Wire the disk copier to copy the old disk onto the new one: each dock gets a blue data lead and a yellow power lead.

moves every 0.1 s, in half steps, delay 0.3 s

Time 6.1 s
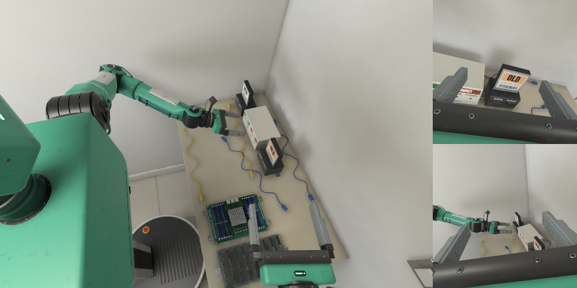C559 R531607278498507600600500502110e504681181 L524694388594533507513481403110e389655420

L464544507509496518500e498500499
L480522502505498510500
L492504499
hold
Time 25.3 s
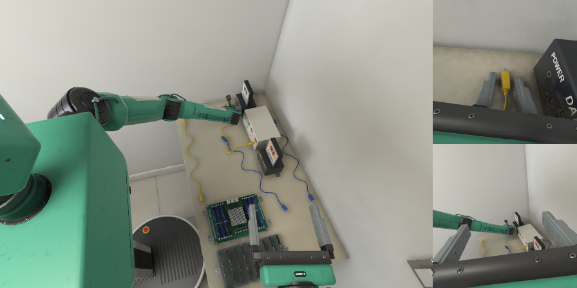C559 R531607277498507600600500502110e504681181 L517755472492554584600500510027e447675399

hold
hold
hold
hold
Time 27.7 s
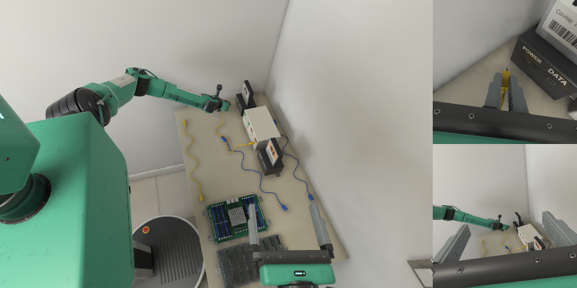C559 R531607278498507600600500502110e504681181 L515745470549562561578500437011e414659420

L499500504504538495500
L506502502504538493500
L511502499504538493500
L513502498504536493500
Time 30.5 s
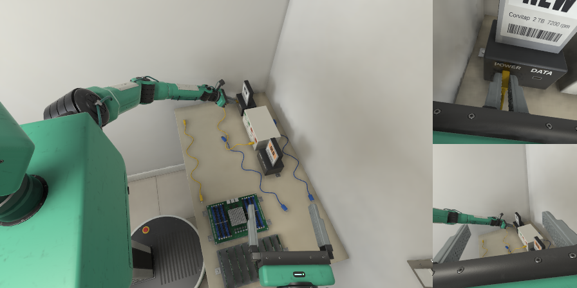C559 R531607277498507600600500502110e504681181 L526747472581555520524500403011e419666415

L499498496
hold
L499498496500500500516
hold
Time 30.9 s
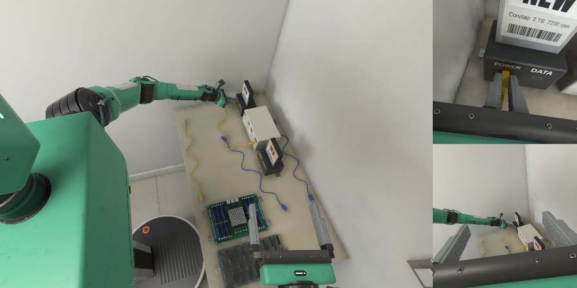C559 R531607278498507600600500502110e504681181 L526747472581554521525500403011e418666415

hold
hold
L494492498500502500507
L478476490
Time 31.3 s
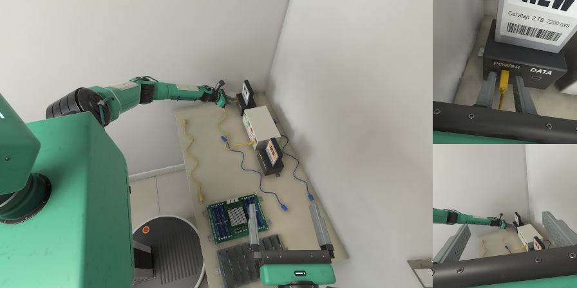C559 R531607278498507600600500502110e504681181 L527747472581554521525500403027e418666415

L461456477501504498500
L462450443501512498500
L475454411501518498500
L494470392501522496500
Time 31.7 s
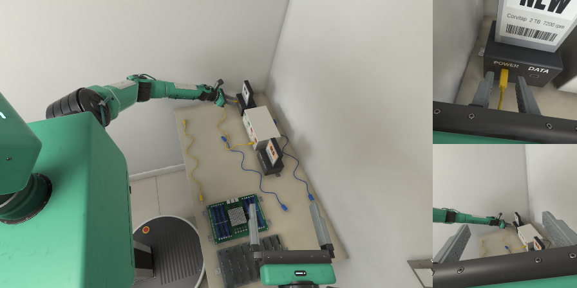C559 R531607278498507600600500502110e504681181 L524744471581554520524500403034e415664417

L512484384501522496500
L522494383501522498500
L524496386499522497500
L522496385499522496500
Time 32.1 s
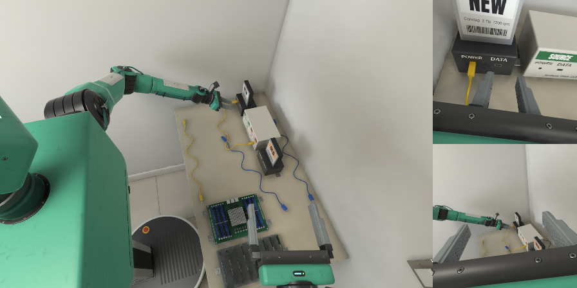C559 R531607278498507600600500502110e504681181 L520737452584553510511500401034e400657421

L519498382501522498500
L520496384501522498500
L522496385499522497500
L522498383498522499500
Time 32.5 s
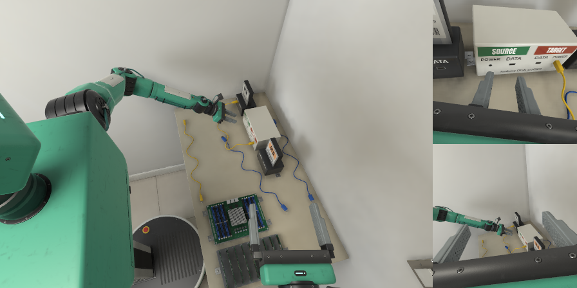C559 R531607278498507600600500502110e504681181 L525737428586551496496500400034e399658420

L520498382500522500500
L520496384500522500500
L518498384500522500500
L519496386500522500500
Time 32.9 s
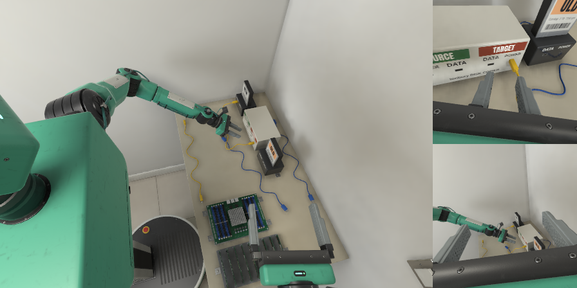C559 R531607278498507600600500502110e504681181 L530736403584551482480500402034e404659420

L520498384500522500500
L520498382500522500500
L518498384501522503500
L518498384501522503500
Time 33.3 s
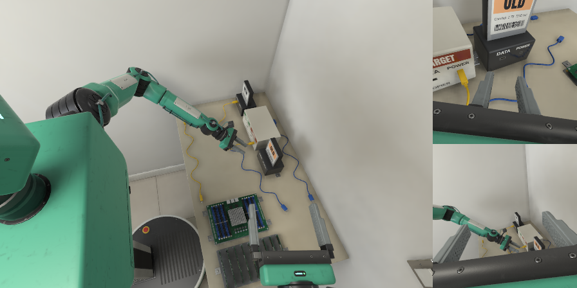C559 R531607278498507600600500502110e504681181 L535736379581550469465500406034e414659420

L517498386501522503500
L517500386501522503500
L521498387501522503500
L532502393501520503500
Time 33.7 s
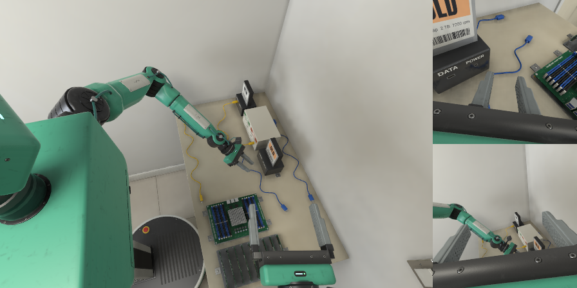C559 R531607278498507600600500502110e504681181 L540736354574551457450500413034e430657419

L545506403501520503500
L567514427501522503500
L586520457503522503500e586512434
L589522488504520501500e572512436
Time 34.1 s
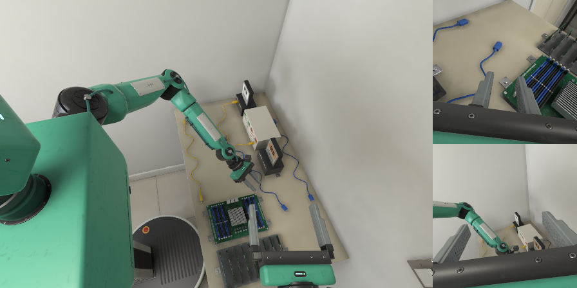C559 R531607278498507600600500502110e504681181 L546737331566553447437500422034e449656413

L580518508502518501500
L545510511
L513502504
hold
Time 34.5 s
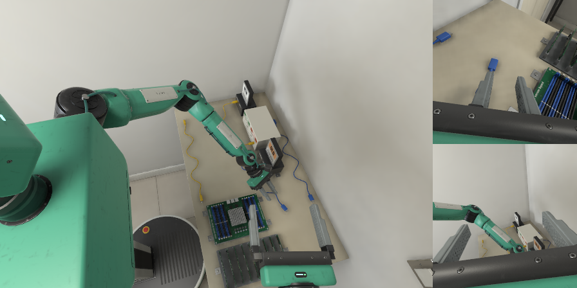C559 R531607277498507600600500502110e504681181 L564742324556555438426500433034e467658400

hold
hold
hold
hold
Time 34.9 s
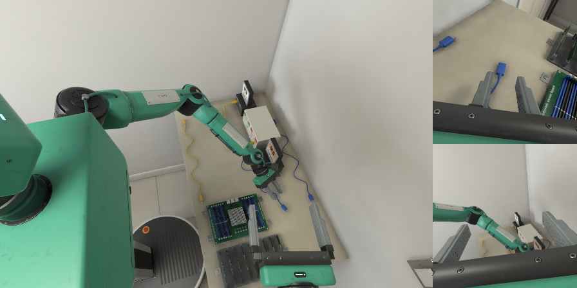C559 R531607277498507600600500502110e504681181 L568743325554555436424500435034e470659396

L497500501
hold
hold
hold
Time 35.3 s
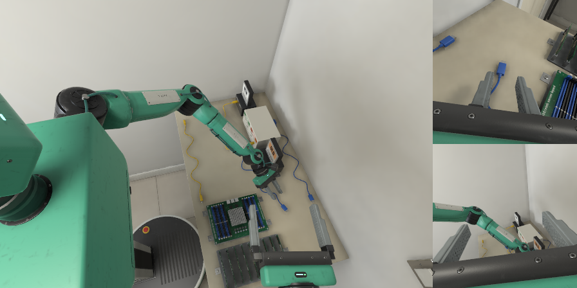C559 R531607277498507600600500502110e504681181 L568743325554555437424500435034e470659396

L517510480500498500500
L536524462500494500500
L540532456500492500500
L533536465500492500500
L521534475
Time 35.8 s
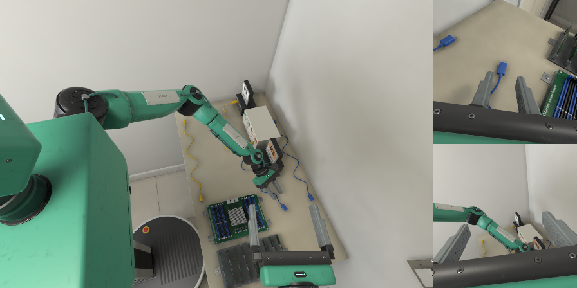C559 R531607278498507600600500502110e504681181 L570744324555555437424500434034e471661394

L509532486500496500500
L504526495
L501520496
L501510498
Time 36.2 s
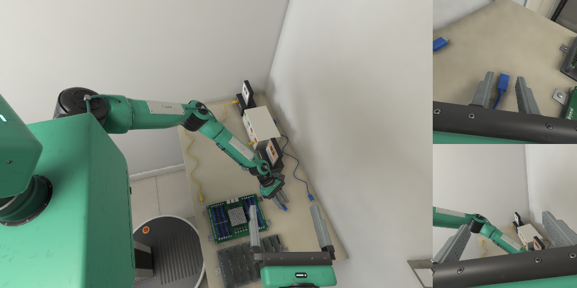C559 R531607277498507600600500502110e504681181 L577752316557555439427499431034e476668381

hold
hold
hold
L498504499501500503466
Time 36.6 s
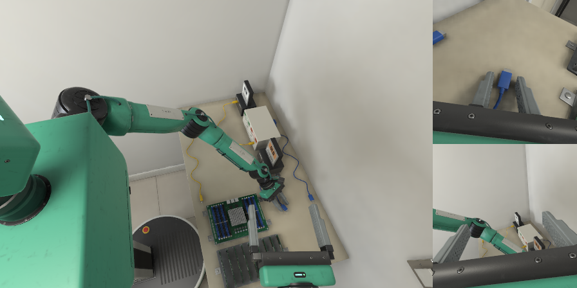C559 R531607277498507600600500502110e504681181 L578756315558555440428500430034e476671376

hold
hold
hold
hold
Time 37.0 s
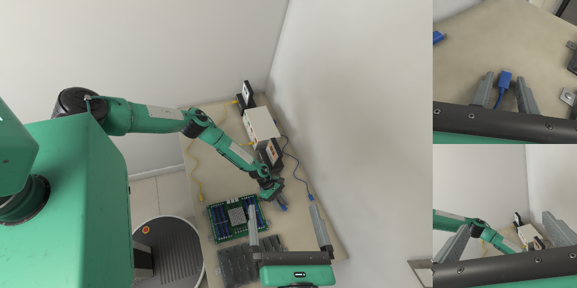C559 R531607277498507600600500502110e504681181 L578756315558555440428500430032e476671376

hold
hold
L496476494498498499500
L494446494495494496500
L488412498492488491500
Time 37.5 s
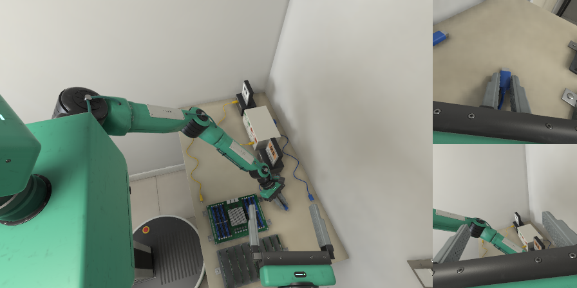C559 R531607277498507600600500502110e504681181 L579756316558555440429500430016e476671377

L472404497489482488500
L444418490488478485500
L420444486486476485500
L404470497489476484500
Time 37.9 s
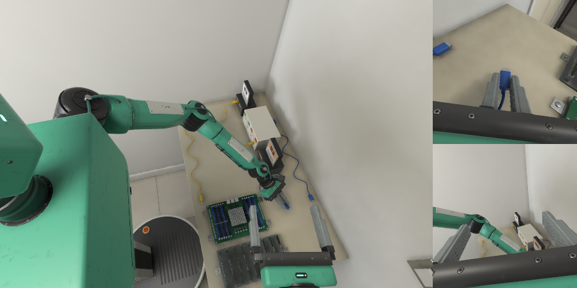C559 R531607277498507600600500502110e504681181 L578746315563552442432500427016e474667385

L403486518491474484500
L416496554494474487500
L436498584495474490500
L452500604497476491500e374542498
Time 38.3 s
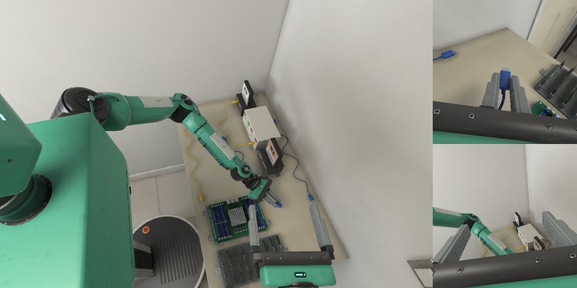C559 R531607277498507600600500502110e504681181 L563734313577540450446500416016e456672396

L464502612498476493500e389532492
L471504617499474496500e412516498
L474502614499474497500
L475502612500474500500
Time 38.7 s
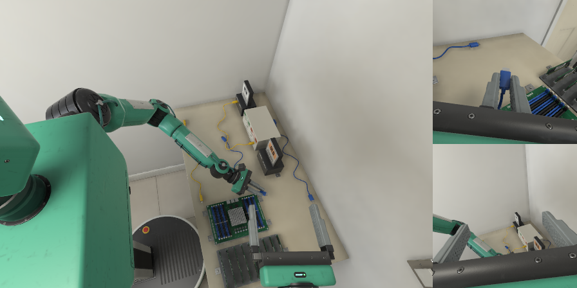C559 R531607277498507600600500502110e504681181 L548732327587532464462500408016e429683398

L474502614501474504500
L473502613502474507500
L473502611501476509500
L473504611501476511500
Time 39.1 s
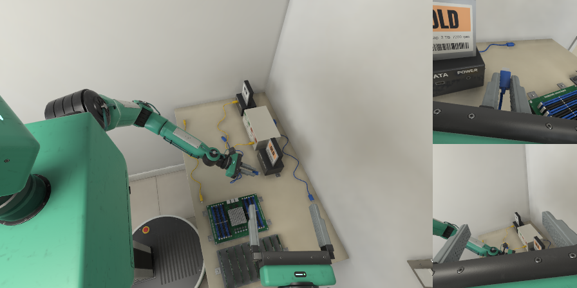C559 R531607277498507600600500502110e504681181 L543733352593531480479499402016e412684399

L473504611501476515500
L473506611501476517500
L478512611499476516500
L488528604498476518500
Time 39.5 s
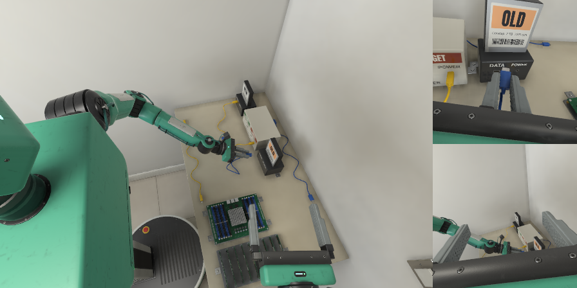C559 R531607278498507600600500502110e504681181 L537734376593537497497499400016e406676407

L502540589498476518500
L516548560497482514500
L523546527499488510500
L515528507
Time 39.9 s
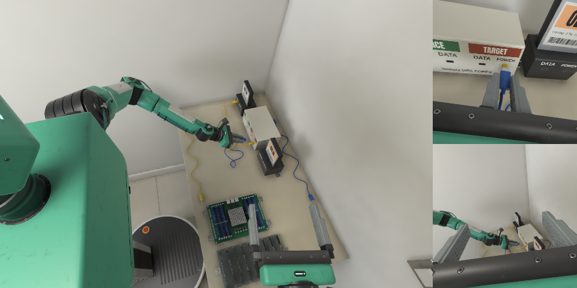C559 R531607278498507600600500502110e504681181 L532738400586549513515499401016e407666416

hold
hold
hold
L499498497
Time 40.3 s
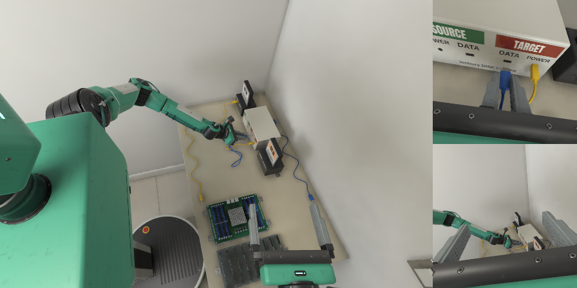C559 R531607278498507600600500502110e504681181 L536747409581555521525500403016e414668414

hold
hold
L499498496
hold
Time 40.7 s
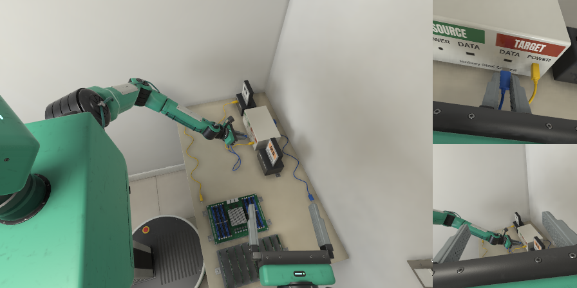C559 R531607278498507600600500502110e504681181 L536747409581555521525500403016e414668414

L499496497
hold
hold
L506498500
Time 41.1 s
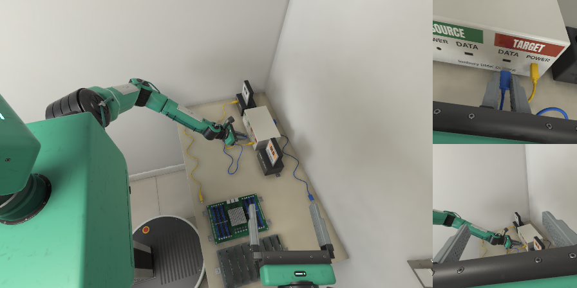C559 R531607278498507600600500502110e504681181 L536747408581555521525500403016e414668414

L515498501500498500500
L515498501
L510498501
L509496503
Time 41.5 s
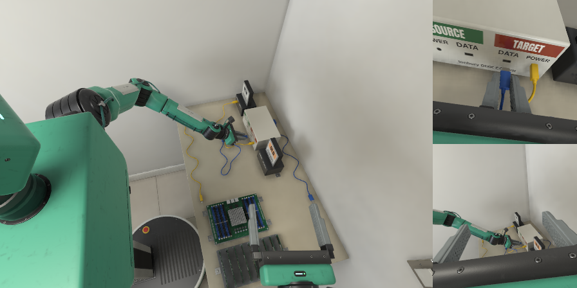C559 R531607278498507600600500502110e504681181 L537747408581555521525500403016e415668414

L510496501
L512498502
L518498502
L520498503
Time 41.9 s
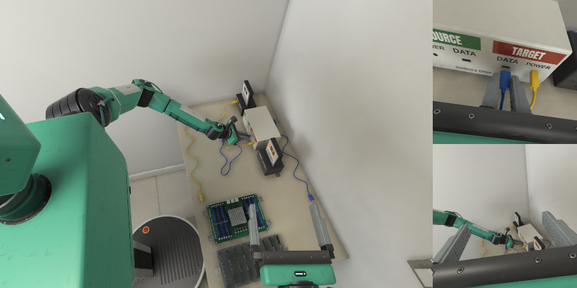C559 R531607278498507600600500502110e504681181 L540747409580555521526500403016e417668414

L522498503
hold
hold
L506498500
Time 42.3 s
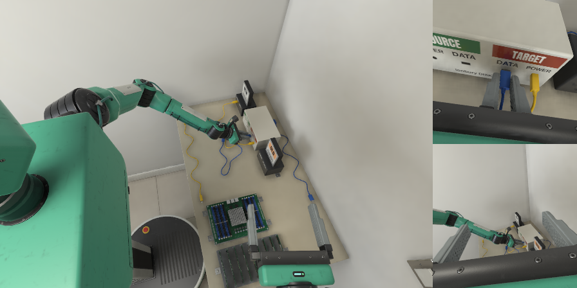C559 R530607278498507600600500502110e504681181 L542746410580556522526500403016e420668413

L499498497
L497498497
hold
hold
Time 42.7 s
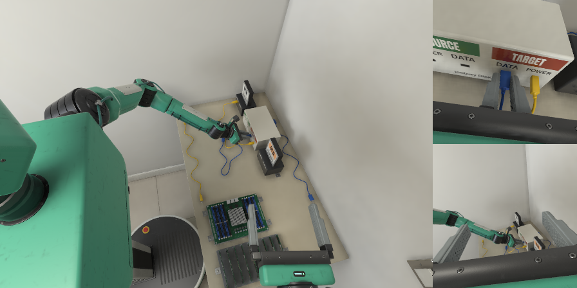C559 R531607278498507600600500502110e504681181 L542747410580556521526500403016e419668414

L499498496500500500516
hold
L499498497
hold
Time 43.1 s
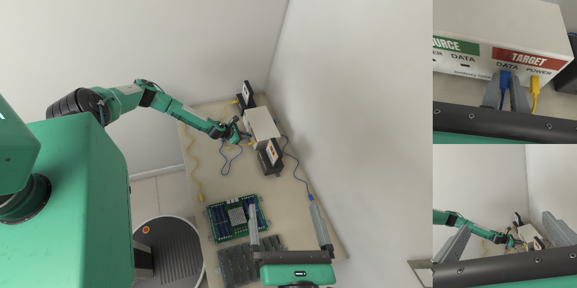C559 R531607278498507600600500502110e504681181 L542747410580556522526500403016e419668414

L494494500
L479480495500496500500
L463468492499492502500
L457468490497480508500
L457478490496470511500e490496505
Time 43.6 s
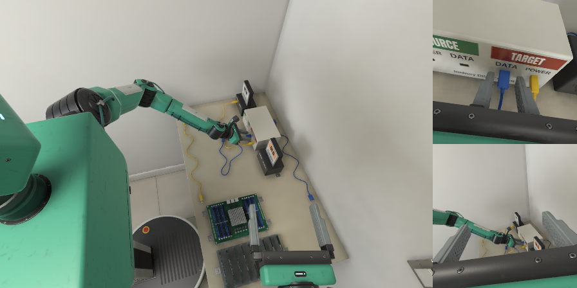C559 R531607278498507600600500502110e504681181 L542746409580556521526500403032e419668414

L457486490496464513500
L455492489494462511500
L456494487495460509500
L454498485496460507500
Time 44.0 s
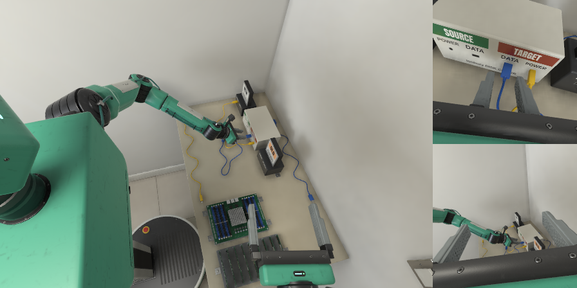C559 R531607278498507600600500502110e504681181 L533741408574560531539500408032e414665417

L453500484496460505500
L451502483497460501500
L453504484500460500500
L455506483503460499500
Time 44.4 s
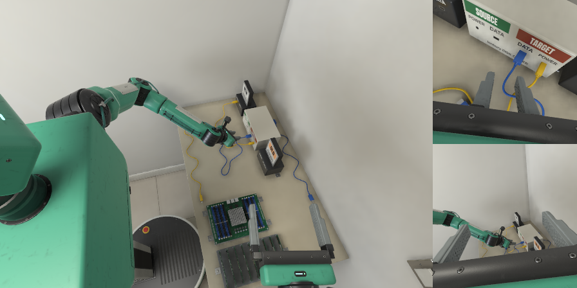C559 R531607278498507600600500502110e504681181 L524740405558566548563500423032e413668414

L453508484503460497500
L453508484505460497500
L453508482507462498500
L457506483507464498500
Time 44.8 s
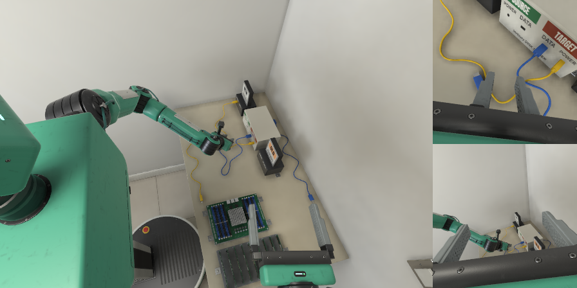C559 R531607278498507600600500502110e504681181 L513741401540566564585500447032e413677407

L472502489505476497500
hold
hold
hold
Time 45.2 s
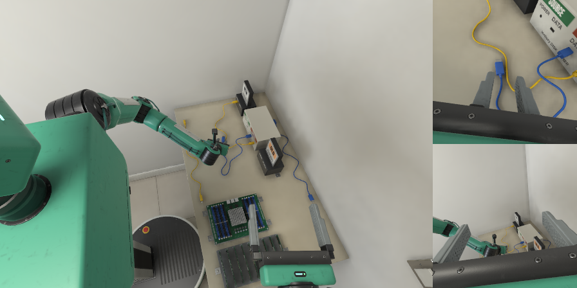C559 R531607277498507600600500502110e504681181 L505742398524563574595500469032e413683401

hold
hold
L497498501
hold
hold
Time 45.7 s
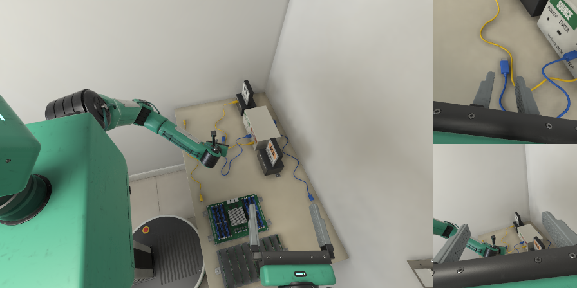C559 R531607278498507600600500502110e504681181 L504742398521562576596499473032e413684400

hold
L507514530500486500494
L516530558500472500500
L516538558499470502500
L510540539499478502500
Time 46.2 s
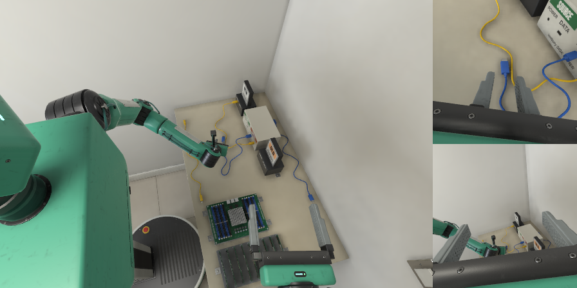C559 R531607277498507600600500502110e504681181 L503742398521562576596499473032e413684400

L502536524500488500500
L500528513
L499514504
hold
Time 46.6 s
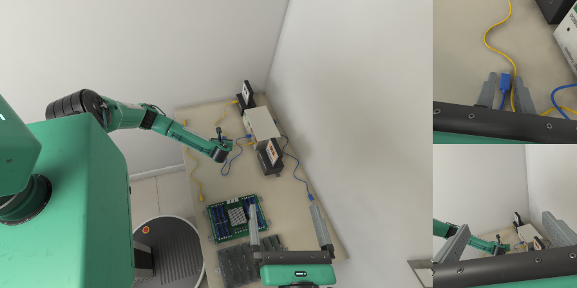C559 R531607278498507600600500502110e504681181 L507750409506562578600501492026e420687396

hold
L498500499500500500490
hold
hold
